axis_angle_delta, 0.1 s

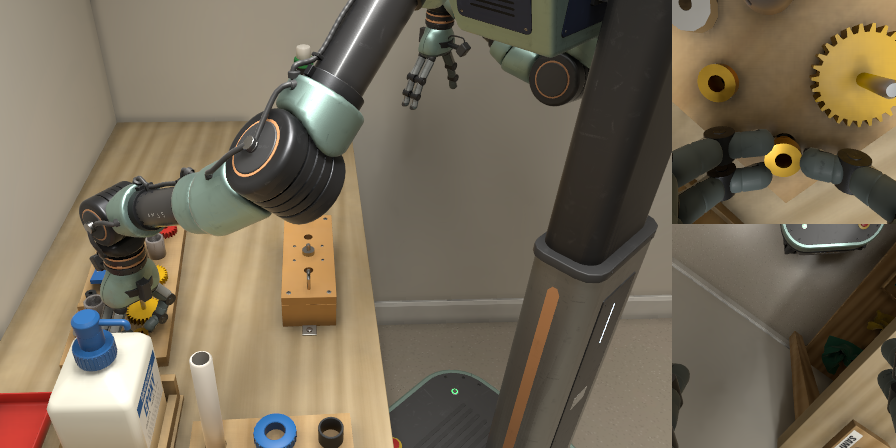R 396 -211 188, 0 0 -100, 0 100 0, 126, tips 0 -75 146, 12 74 147, -12 74 147. L 311 572 34, 0 3 -100, 14 -99 -3, 15, tips 0 18 129, 12 -14 130, -12 -14 130. Base. Camera -387 812 751, 59 -55 -59, -68 -73 1

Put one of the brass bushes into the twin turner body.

right position: -0.1 -0.1 0.0; rotation: 0.98 0.21 0.04 0.1; index: 0.0 0.0 0.0; middle: 0.0 0.0 0.0
left position: -0.2 -2.7 2.6; rotation: -0.02 0.02 -1.00 3.5; gripper: 0.0; thumb: 0.0 -0.2 -0.1; index: 0.0 0.2 -0.1; middle: 0.0 0.3 -0.1
base: 0.0 0.0 0.0
